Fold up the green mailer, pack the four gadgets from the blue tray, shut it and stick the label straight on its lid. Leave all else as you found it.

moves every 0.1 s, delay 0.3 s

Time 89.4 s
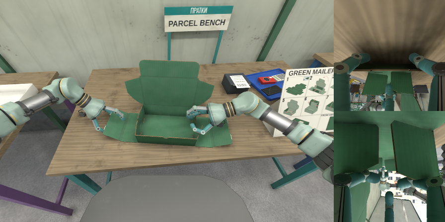C548 R523623343410543500480457412037t500472632i515517629m475514633e615593285 L439637354557582496465529589089t500553646i545474646m455474647e380576291 E500548

L529466497501501502500t500499500
L532464497501500501500i500499500
L535465496502500501500
L539467495504499501500
L542470494506499501500
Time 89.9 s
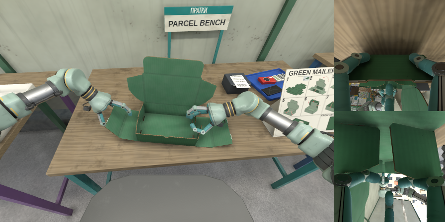C548 R523623344410543500480457412038t500472632i516518630m475514633e615593285 L448627353555584497464527589090t500554646i546474646m455474647e381572294 E500548

L544474494509498502500i498498501e509489511
L544479493511497503500e510491511
L544485493512495505500i497498500
L542491493512492507500
L537495495510488508500i497498500
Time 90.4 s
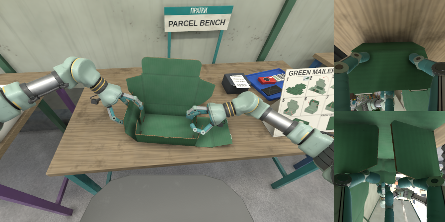C548 R523623343410543500480457412038t500472632i516517630m475514633e615593285 L462616352553585503462520590090t500553646i548474647m455474647e383567297 E500548

L528499496506483509500i497499500
L517502498501478509500
L508503500498474508500
L501505501494473506500
L497506502491473504500
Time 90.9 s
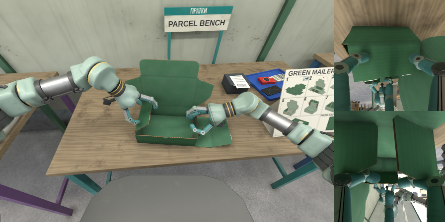C548 R523624344410543500480457412037t500472631i516517630m475514633e615593285 L476613350542588521450504586090t500553646i547474646m454474647e389565303 E500548

L495508503486475500500
L494510504481478497500i498497501
L494512505477482493500
L495514505475485491500i499496501
L498516504475487489500
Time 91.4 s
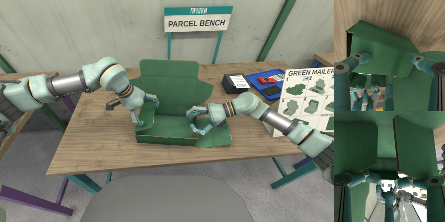C548 R522624344410543500480457412037t500472631i516518630m475514633e614593285 L476615351529593523424507565088t500553646i545475646m454474647e395563308 E500548

L501517503475489490500i501497500
L504517501479487493500
L505515500486483500500
L504511498492482504500i501498500
L503507498497486505500i501499500
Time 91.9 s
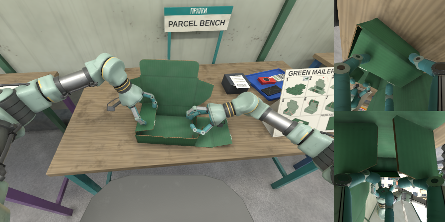C548 R523624344410543500480457412037t500472631i516517630m475514633e615593285 L475620352537593499416534543088t500553646i544473647m454474647e398568308 E500548

Li501499500
Li501500500
hold
hold
Li501501500
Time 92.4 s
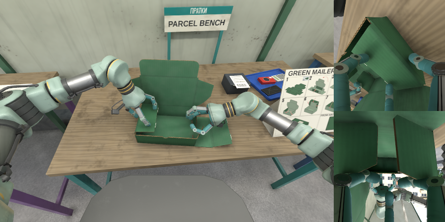C548 R522624343410543500480457412037t500472631i516518630m475514633e614593285 L476623352534594497409534525090t500553646i546472646m454474647e401570310 E500548

L498503499499496504500t500495500i496504500m504502500
L495507498499490510500
L494510498499486516500t500495500m504503500
L495513499499487519500t500495500i496504500m504503500
L498514501500490520500t500495500m504503500
L499515503501493521500t500495500i496504500m504502500
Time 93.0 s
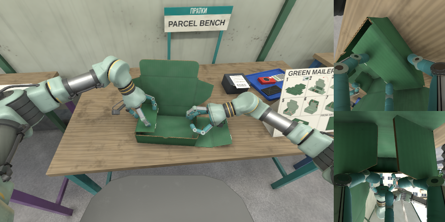C548 R522624343410543500480457412037t500472631i516518630m475514633e614593285 L476624351532595497408532521085t500549646i545472646m457475647e402570310 E500548

L500515503501496520500t500495500i496503500m504503500
L499513503501498518500t500495500i496503500m504503500
L498512503501499515500t500495500i496502500m504503500
L497510503501500512500t500495500i496502500m504503500
L497509503501500510500t500495500i496502500m504503500
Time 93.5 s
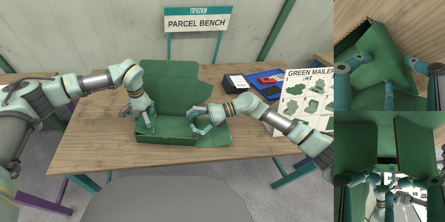C548 R522624343410543500480457412037t500472631i516518630m475514633e614593285 L474629352507600500401507508072t500542647i541476646m463478646e410566315 E500548

L497508503500500509500t500495500i496502500m504503500
L497506504t500495500i496502500
L497505504t500495500i496502500m503503500
L496504504498500501500t500495500i496502500m503503500
L496503503498500499500t500495500i496502500m503503500
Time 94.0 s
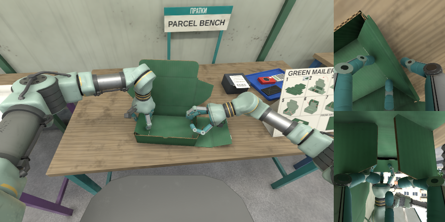C548 R522624343410543500480457412037t500472631i516517630m475514633e614593285 L473634353490600501401490508059t500534646i536479646m468480646e418564318 E500548

L496503503t500495500i496502500m503503500
L496502503498500498500t500495500i496502500
L496502503498500498500t500495500i496502500m503503500
L496502504497500496500t500501500i496503500
L496501504497500495500t500501500m503503500
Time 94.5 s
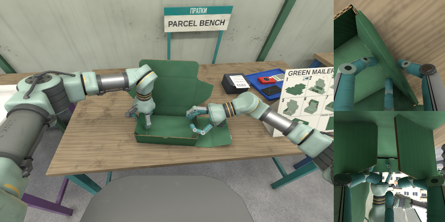C548 R522624343410543500480457412037t500472631i516517630m475514633e614593285 L472635355488599499401488508046t500526647i530482646m472483646e420564319 E500548

L496501504497500493500i496503500m503503501
L495501503497500492500i496503500m502503501
L495501503497500492500i496503500m503504500
L495501503498500492500i495504500m504505500
L496501503498500494500
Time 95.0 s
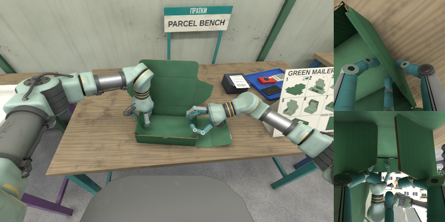C548 R522624343410543500480457412037t500472631i516517630m475514633e614593285 L471636356492600497401492508040t500524647i526484647m476484646e418565318 E500548

L496501502499500496500i495504499m504505500
Li494505499m505506499
Li494505499m505506499
Li494505499m505506499
Li494505499m505506499
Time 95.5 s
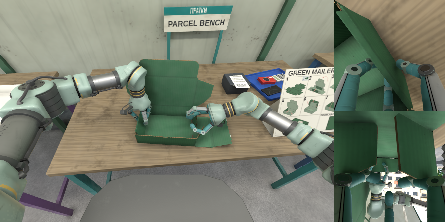C548 R522624343410543500480457412037t500472631i516517630m475514633e614593285 L470636357502600493400503509034t500524647i523485648m480486647e415567317 E500548

Li494506499m506506499
Li494506499m506507499
Li493506498m507507498
Li493507498m507507498
Li493507498m508508498
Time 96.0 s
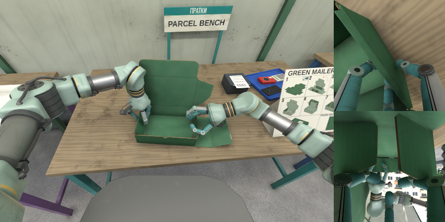C548 R522624343410543500480457412037t500472631i516517630m475514633e614593285 L470636357503600493400504509029t500524647i518487648m483487648e415568317 E500548

Li493506498m502505498
L498503499501500500500i493507498m502504498
L498506499504500500500i493507498
L498509500505499500500i493507498
L498511500506499500500i494507498
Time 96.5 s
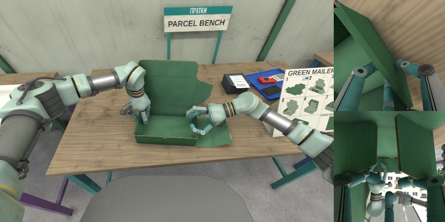C548 R522624343410543500480457412037t500472631i516517630m475514633e614593285 L470636357503600493400504509022t500524647i514489648m488490649e415568317 E500548

L498512500505499500500i494507499
L498513500t500494498i493508495m507507496
L497511500t500486494i485514487m516512489
Lt500482491i479517481m521515484
Lt500485493i482513485m518512486
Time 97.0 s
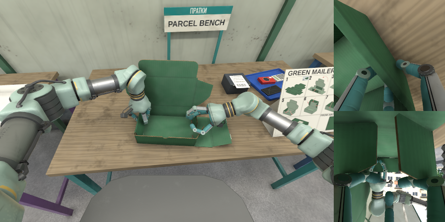C548 R522624344410543500480457412037t500472631i516517630m475514633e614593285 L471639357504600498400504509017t500524647i507491648m489491647e413570316 E500548

Lt500489495i483511487m516509489
Lt500490496i484510488m516508490
hold
hold
Lt500484493i477513481m522511483
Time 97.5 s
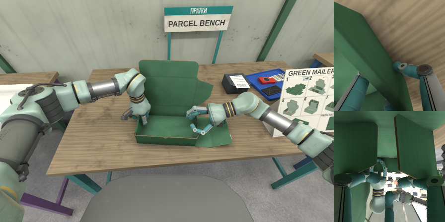C548 R523624344410543500480457412037t500472631i516517630m475514633e614593285 L470641357503600500400503508004t500517643i504497644m493497644e413571315 E500548

Lt500483492i476514480m523512482
hold
hold
L501505499
L501510499
L501511499
L501511499
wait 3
R495505501501502503500t500499501i507501503
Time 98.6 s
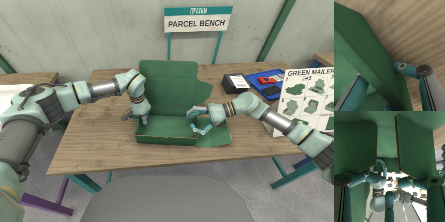C548 R523624344410543500480457412037t500472632i516517630m475514633e614593286 L470642358503600500400503508003t500517644i504498644m494498643e413572316 E500548

R493502504501504503500t500496505i510503506m497502503 Lt500485493i479512483m520510485
R491499506501506503500t500485511i519508512m488507509 Lt500487494i480511485m518509487
R490495507501506502500t500475513i530510515m478513513 Lt500488495i481511486m517509488
R491491505501506502500t500476509i529508511m483510509 Lt500489495i482510487m516508489
R492486504i527505506m487508505 Li483510488m515508490
R493479502i520505501 Lt500489495m515507490
